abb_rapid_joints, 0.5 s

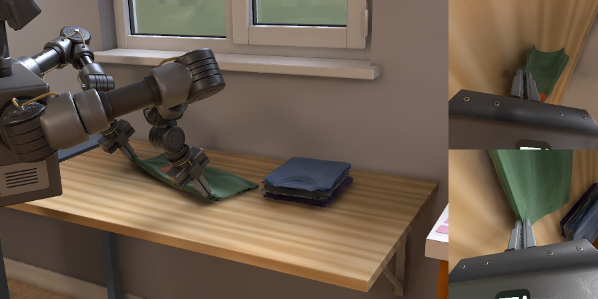R joints 106 12 -119 118 -63 -30 -86, 535 -91 37, 52 9 -85, 84 14 53, 4. L joints 109 43 -128 140 -70 -41 103, 464 322 36, 52 9 -85, 84 14 53, 4. Torso joints 634. Base. Camera -130 -1582 662, 42 86 -30, 89 -45 -4
T_ROB_R: MoveAbsJ [105.6,11.6,-119.2,118.4,-62.6,-30.2,-85.7], vmax, fine, tool0;
T_ROB_R: g_MoveTo 3.8;
T_ROB_L: MoveAbsJ [109.3,43.0,-128.3,140.0,-70.0,-40.6,102.7], vmax, fine, tool0;
T_ROB_L: g_MoveTo 4.2;
Set_torso [634.1];
Set_base [0.0,0.0,0.0];

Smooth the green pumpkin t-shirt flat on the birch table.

T_ROB_R: MoveAbsJ [105.4,11.8,-118.8,119.1,-62.9,-27.3,-85.2], vmax, fine, tool0;
T_ROB_L: MoveAbsJ [109.3,43.5,-127.9,140.2,-69.4,-36.9,102.0], vmax, fine, tool0;
T_ROB_L: g_MoveTo 4.1;
